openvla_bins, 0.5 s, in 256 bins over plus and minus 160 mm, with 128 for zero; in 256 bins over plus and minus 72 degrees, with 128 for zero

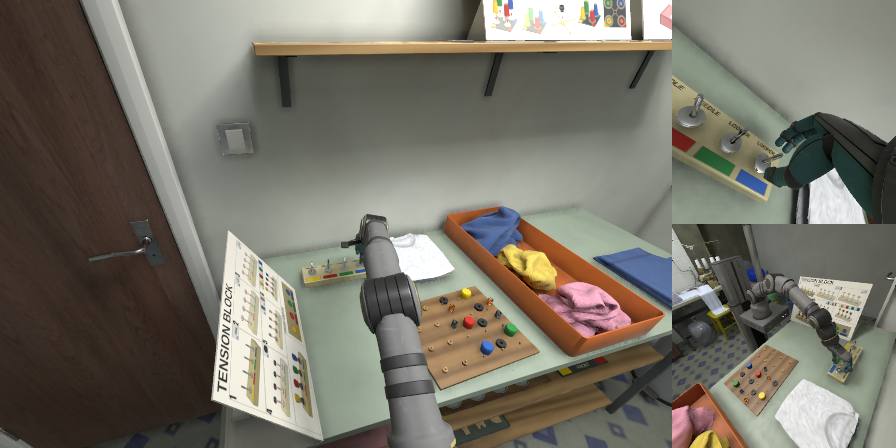R 82 105 934, 0 83 56, -6 -56 83, 30, tips 12 18 104, 20 60 105, 5 61 105. Base. Camera 1482, 0 -83 -56

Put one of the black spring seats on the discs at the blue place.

178 125 82 128 156 147 103 129 127 128 128 128 128 129 129 128 128 128 128
